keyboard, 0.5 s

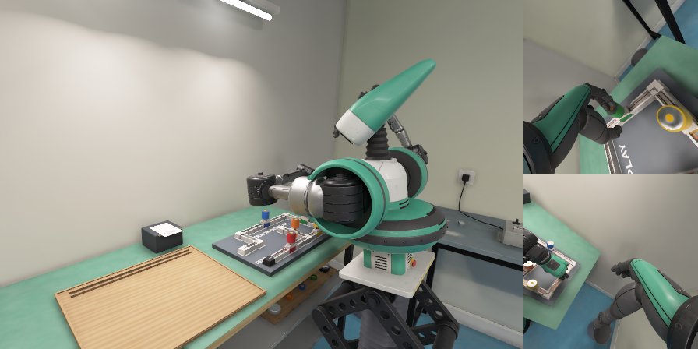R 395 85 1295, 0 100 0, -75 0 66, 96, tips 15 -12 123, 21 106 124, 4 106 125, -13 107 122, -28 104 102. L 227 419 1247, -22 96 19, -66 0 -75, 37, tips 15 -21 124, 24 -73 125, 6 -73 125, -10 -40 66, -22 -39 60. Base. Camera 1351, 1 21 98, 100 -3 0

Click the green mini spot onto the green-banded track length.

L> a16 f5 w13 k10 l11 index 0 -1 1 middle 0 -1 1
